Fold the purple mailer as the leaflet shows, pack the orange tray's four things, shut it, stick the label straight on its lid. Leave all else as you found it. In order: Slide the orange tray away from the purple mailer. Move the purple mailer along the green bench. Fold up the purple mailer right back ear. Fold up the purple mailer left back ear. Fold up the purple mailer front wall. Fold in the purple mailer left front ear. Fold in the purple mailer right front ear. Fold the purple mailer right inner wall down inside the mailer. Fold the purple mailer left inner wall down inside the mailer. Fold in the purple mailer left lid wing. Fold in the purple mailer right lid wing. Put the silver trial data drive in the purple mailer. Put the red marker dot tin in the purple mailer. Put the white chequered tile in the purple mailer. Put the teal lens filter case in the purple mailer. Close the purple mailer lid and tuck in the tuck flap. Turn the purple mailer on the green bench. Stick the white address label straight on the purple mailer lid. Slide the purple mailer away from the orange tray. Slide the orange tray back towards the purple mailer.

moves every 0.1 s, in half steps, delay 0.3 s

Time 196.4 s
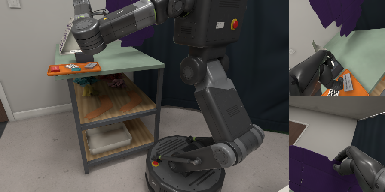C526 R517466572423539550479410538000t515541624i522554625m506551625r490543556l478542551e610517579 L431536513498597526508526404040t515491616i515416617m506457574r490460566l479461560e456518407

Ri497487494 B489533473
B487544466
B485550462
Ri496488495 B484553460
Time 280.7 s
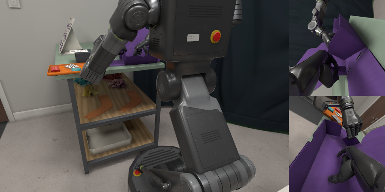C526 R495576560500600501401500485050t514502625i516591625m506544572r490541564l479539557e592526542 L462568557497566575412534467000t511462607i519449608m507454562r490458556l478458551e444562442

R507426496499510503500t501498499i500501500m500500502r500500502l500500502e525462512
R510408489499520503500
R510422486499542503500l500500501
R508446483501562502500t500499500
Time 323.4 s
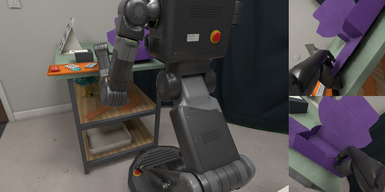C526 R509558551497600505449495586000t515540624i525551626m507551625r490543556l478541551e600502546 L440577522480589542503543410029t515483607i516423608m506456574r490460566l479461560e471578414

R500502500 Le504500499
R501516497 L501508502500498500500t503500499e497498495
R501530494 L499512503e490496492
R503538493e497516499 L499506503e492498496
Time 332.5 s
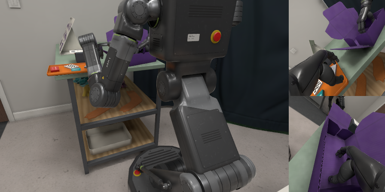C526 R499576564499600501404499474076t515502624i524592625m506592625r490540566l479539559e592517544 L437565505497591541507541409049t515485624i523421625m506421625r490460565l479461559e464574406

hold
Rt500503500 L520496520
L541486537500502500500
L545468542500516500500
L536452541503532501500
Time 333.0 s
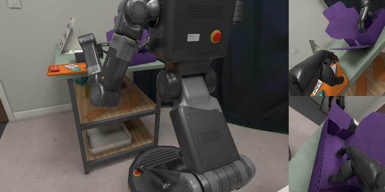C526 R498576564499600501403499474076t515502625i524592625m506592625r490540566l479539559e592517544 L437566506497591541507541409053t515487624i523419626m506419625r490460566l479461560e464574406

L535450546504544499500e439478552
L540456550506550498500e445478562
Rm499507500 L542466554506552498500e455478566
L545476557507550496500
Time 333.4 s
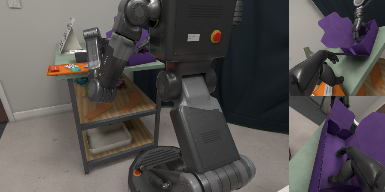C526 R499576564499600501404499474076t515502624i524592625m507593625r490540566l479539559e592517544 L446558514503591542492542410053t515487624i523419626m506419625r490460566l479461560e459573414

L546488559507548496500
Rm499506501 L543498555505544497500i501500500
Rt499503500 L537502542503528498500
L531504530i501499500
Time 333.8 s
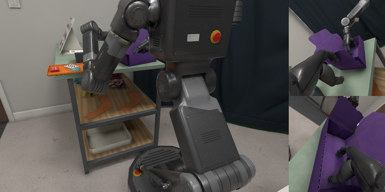C526 R498576564499600501404499474076t515501624i524592625m506593625r490540566l479539559e592517544 L456552525521589542461546421053t515487624i523419626m506419625r490460566l479461560e449568428

L528508525
Rm499505501 L528512525
Rm499505502 L527516523495500503500i501495500
L526520521492500505500i501494500
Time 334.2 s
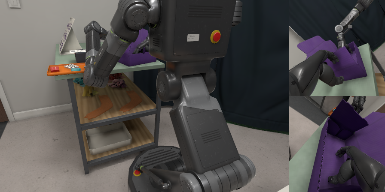C526 R498576564499600501404499474077t515501624i524592625m506593625r490540566l479539559e592517544 L464552533528587539449548429052t515487624i524421625m506419625r490460566l479461560e448566438

Rt499504501m500505502 L522522519490500507500i501493500
L517524518490500507500
L510526519489506509500i500496500
Rm500504501 L507524522488512510500t500498500i500502500m500501500
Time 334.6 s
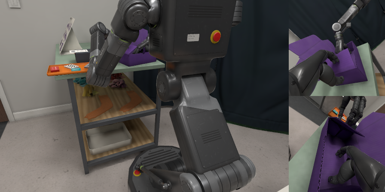C526 R498576564499600501404499474077t515501624i524592625m506593625r490540566l479539559e592517544 L469555537527589536447545428053t515487624i524420625m506419625r490460566l479461560e450566441

L505520518483510514500t500495500i499503500m500502500
L505518511476504518500t501488499i499507500m500505499r500500498l500500498
L501516504474500519500t501477496i499512499m500510498r500500497l501500497
L498514501478500517500t503466491i499517498m500516496
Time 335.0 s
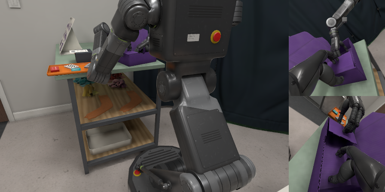C526 R498576564499600501403499474077t515501624i524592625m506593626r490540566l479539559e592517544 L471560540522594527440535428053t515487624i524417625m506420625r490460566l479461560e449565446

L498512501483500514500t503470491i499512498r500500497l501499497
Rm500504501 L499508503488500510500t502473492i499510498m499516496r500500497
Rm500504501 L502508503491500508500t502474491i499508498m499514496l500500498
Rt499505500 L503506505493500507500t502474491i499508498m499513497r500500497l500500498
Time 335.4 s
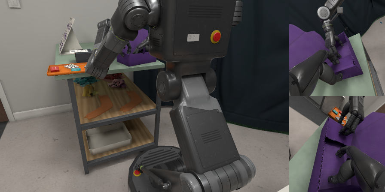C526 R498576564499600501403499474077t515501624i524592625m506593625r490540566l479539559e592517544 L470563540509599511437514424030t515475623i523432624m507427624r490460563l479461557e446559453

Rm500504501 L503506505492500505500t503473490i500507498m500512497l500500498
L503506505492500505500t503473490i500507499m500512497r500499497l500499498
L503508505493500504500t503473490i500507499m500511497l500499498
R504526499 L505508504493500504500t502473489i499507498m499512496r500499498
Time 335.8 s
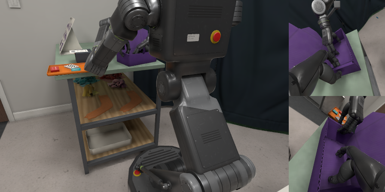C526 R498576564499600501403499474077t515500624i524592625m506593625r490540566l479539559e592517544 L469564539503600504436505423015t516468622i522440622m506436623r490460560l479460554e445557455

Rt499505501 L504510502493500504500t502472489i499508498r500499498l500499499
Rm500503501 L501512502495500503500m499513495l500499499
Rt499505501 L500514500494500502500i499507497r500499499
L500514500494498502500r500498499
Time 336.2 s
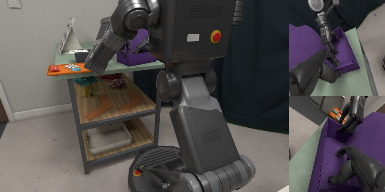C526 R498576564499600501403499474077t515501624i524592625m506593625r490540566l479539559e592517544 L469564538498600499436498423012t516466622i522442623m506438623r490459557l478459552e444555458

Rm500502501 L499516498494498502500
Rt499505500 L499516498495500503500
hold
L497516499
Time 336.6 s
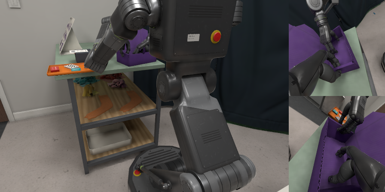C526 R498576564499600501403499474077t515501625i524592625m506593625r490540566l479539559e592517544 L469564538497600497436496423012t515466623i522442623m506437624r490457556l478458551e444554459

Rm500501501 L495514496503498493500e508516483
L494514494512498485500
L494512494517500482500
Rt498505501 L495510496518500483500
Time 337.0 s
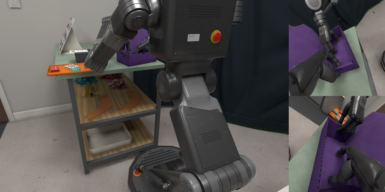C526 R498576564499600501403499474077t515501624i524592625m506594625r490540566l479539559e592517544 L469564538496600497435495424011t515465623i522441623m506437624r490457556l478458551e444554459

L497510495518498483500t503477489i499511496m500516493
Rm500501502 L496508498520498482500
L496506498520500482500t502479490
Rt498506500 L498506497520500482500
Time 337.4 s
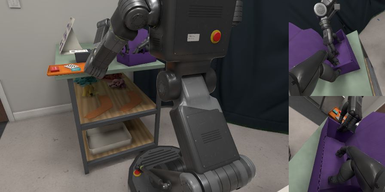C526 R498576564499600501403499474077t515501624i524592625m506593625r490540566l479539559e592517544 L468564537508599510436513424010t515463622i522439623m506436625r490457556l478458551e445559452

L498504497520500482500t502480492i498513495m498517492
Rt498507500m500501501 L498502497520500482500
L499502498514500488500
Lt503482493i499515494m498518491
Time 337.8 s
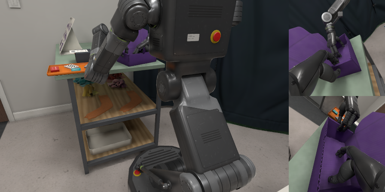C526 R498576564499600501403499474077t515500624i524592625m506593625r490540566l479539559e592517544 L468564537520595524439531427009t515461621i523438624m508435625r490457556l478458551e447564445

Rt498507501
hold
hold
L502506503488500508500t503488496i498509497m500514493
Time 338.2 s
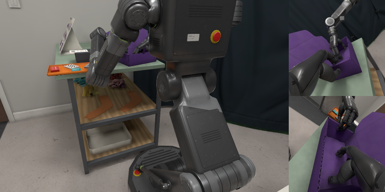C526 R498576564499600500403499474077t515501624i524592625m506593625r490540566l479539559e592517544 L468564537526592531441540430009t515461621i523438624m506435625r490457556l478458551e449566441

Rm500500501 L504510507478500517500t502493498i498507497m500512494
Rt498507500 L505516508474500522500t502496500i499506498m500510495
L505520508472500523500t502498500i499506498m500509496
Rt498508500 L505526508470500524500t502498500i499504499m500507497
L504528507469498523500t503496499i499502499
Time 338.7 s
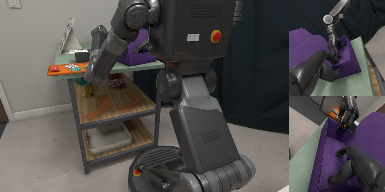C526 R498576564499600501403499474077t515501625i524592625m506593625r490540566l479539559e592517544 L468564537520595524439531427010t514462621i523439624m506436625r490457556l478458551e447564444

L502528506469498523500i500501500m499505499
Rt498507501 L502526506472498523500m499505499
Rm500498501 L499522503481500515500i500501500
Li500501500m500506499
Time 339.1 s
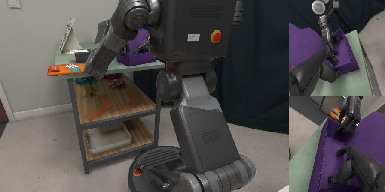C526 R498576564499600501403499474077t515501624i524592625m506594625r490540566l479539559e592517544 L469566538504600505436506424014t514467623i522440623m507437623r490457556l478458551e445558453

hold
hold
Lt504484495i499505498m499510496r499501501l501500501
Lt505473489i498510496m499515493
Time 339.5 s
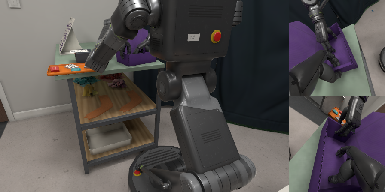C526 R498576564499600501403499474077t515501625i524592625m506593625r490540566l479539559e592517544 L470568538494600493435491424017t514469624i523439623m506435624r490457556l478458551e445554459

Rm500498501 Lt505470488i498512496m499517493
L493514497497498499500
L493512497504498495500t506471488i499511496r500499499l500500499
Rm500497502 L492510496511498491500
L491508494515498486500
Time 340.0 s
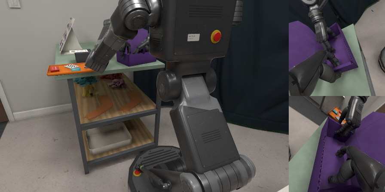C526 R498576564499600501403499474077t515501625i524592625m506593625r490540566l479539559e592517544 L470568538494600493435491424016t514468623i522440623m507435624r489458557l478458552e445555459

Rt498508500 L492506496516498485500
L492506496516498485500e510526465
L492504496516498485500
L492504496518498483500
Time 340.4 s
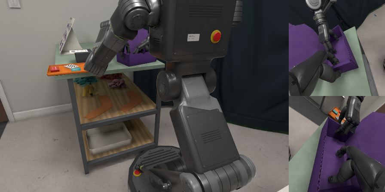C526 R498576564499600501403499474077t515501625i524592625m506593625r490540566l479539559e592517544 L469568538502600503436503424013t515466623i523440623m507436624r490456556l478458551e444557455

Rm500497501 L492502496518498483500t506475489i498512495m499516492
L493500497516498485500
L493500497513498487500
Rt498509501m500497501 L493498497513498487500
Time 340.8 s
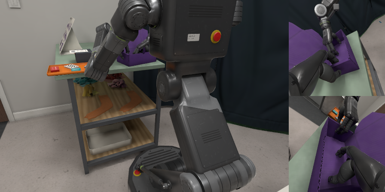C526 R498576564498600500403498474077t515501624i524592625m506593626r490540566l479539559e592517544 L469568537512598515436519425012t515465623i523440624m507436625r489456557l478458551e446562448

L493496497513498487500
L493494497513498487500t506477491i499514494m498517491
L493492497512498490500
L496490498509498492500t505477491i498516494m498519491
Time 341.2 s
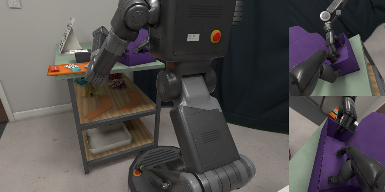C526 R498576564498600500403498474077t515501624i524592625m507593626r490540566l479539559e592517544 L468568537520595524439532428011t515464622i523439624m508436625r490456556l478458551e448565443

Lt504478491m498518491
Rt497510500 Lt504477491
Rm499497501 Lt505477490
hold
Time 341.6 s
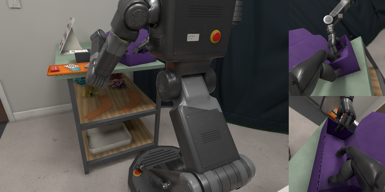C526 R498576564499600500403499474077t515500624i524592625m507592625r490540566l479539559e592517544 L468568537526592530441540430005t516462622i523443623m508440624r490456556l478458551e450567440

Rt497510500 Lt505476489i498513494
L498492501500500500500
L502492503493500507500
Rt498510501 L503494505485500514500
Rt498510501 L503496505482498517500
L504498507479498516500
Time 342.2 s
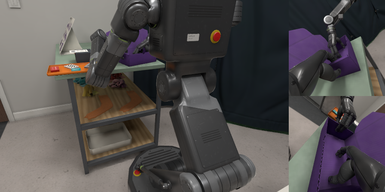C526 R498576564499600500404499474076t515501624i524592625m507592625r490540566l479539559e592517544 L468567537525592529441538429005t516462623i523443623m509440624r490456556l478458551e450567440

L504500507478500517500
L504504507478500517500
Rm499498501 L505506508478500517500
L505508508478500517500
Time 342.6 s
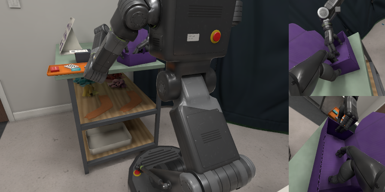C526 R498576564499600501404499474076t514501624i524592625m506592625r490540566l479539559e592517544 L468567537511598514437518424005t516462623i523444623m509441624r490457554l478458550e446561448

L504508507483500511500t505473488i498514494m496519490
Rt499509501
Lt506471487i498511496m497516493
Rt500509501m500497501 L499506503497500499500
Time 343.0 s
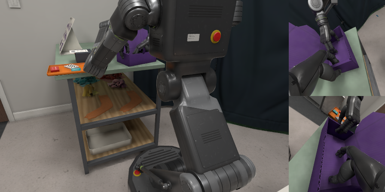C526 R498576564499600501404499474076t514502624i524592625m506592625r490540566l479539559e592517544 L469567538500600503436502423004t516463623i523445622m509443623r490457555l478458551e444558453

Lt506473489i497508497m498513494
L499508503496500501500t505478492i498506498m498511495
Rt500508500 L502508503495500503500t505482494i499504498m498509496
Rm500497501 L501508504493500504500t505484495i500503499m500507497
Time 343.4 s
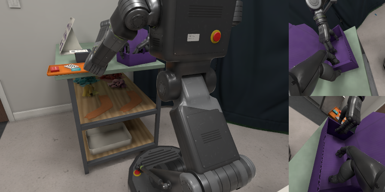C526 R498576564499600501404499474075t514502625i524592625m506593625r490540566l479539559e592517544 L469567538499600500436500423004t516464624i523447623m507444623r490457556l478458551e444557455

L501510504493500504500t504486495i500502499m500506497
L501516504t504487496i500501500m500505498
L499522503t503488497m499504499
Rm500497501 L499526503i499500500
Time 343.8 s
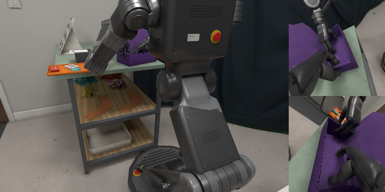C526 R498576564499600501404499474076t514502624i524592625m506593625r490540566l479539559e592517544 L469567538496600497436495424005t515465624i523446623m506444623r490457556l478458551e444555457

Rt501508500 L498528501t503489497m500503500
Rt501507501 L498528501t501487496i500498501
L498528501
Lm500502499
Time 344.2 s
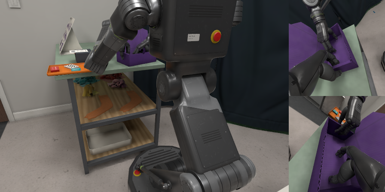C526 R498576564499600501404499474075t514502624i524592625m506593625r490540566l479539559e592517544 L469568538496600497436495424006t516466625i522446623m505444623r490456555l478458551e444556457

Rm501497501 Lt501487496
hold
Rt502507500 Lt501488496
hold
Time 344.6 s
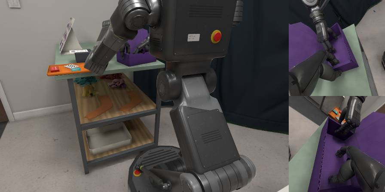C526 R498576564499600501404499474075t514502624i524592625m506593625r490540566l479539559e591517544 L469569538495600498436495424007t515466625i523444624m506444624r490456554l478458550e444556457

L500526500t500490497i500499500m500501500
Rt502506501 Lt500491497i500498500
Rm500496501 Lt500492498
L500526500m500501500r500501502l501500501
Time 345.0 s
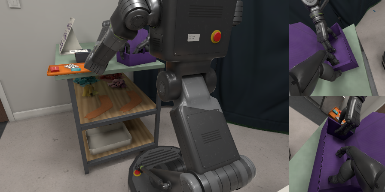C526 R498576564499600501404499474076t515502624i524592625m506593625r490540566l479539559e591517544 L469569538495600498436495424007t515466624i523444624m506444623r490457554l478458550e444556457

Lm500500501
Lt500492498i500499501r500501503l501501502
hold
Lm500500499r500501504
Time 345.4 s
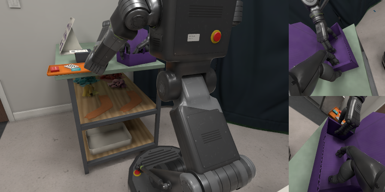C526 R498576564499600501404499474076t515502624i524592625m506592625r490540566l479539559e591517544 L469569538495600498436495424009t515467624i523443624m506444624r490457554l478458551e444556457

Lt501493498
Rt502505501 Lt500494499i501499500r500501504l500500501
Lr500501505l501500502
L498528501t500495499m500499501
Lr500501505l501501502
Lr500501505
Rt503505500 L497528499r500501506l500501502
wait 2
Lt501495499
Rt503504500 Li500499500
hold
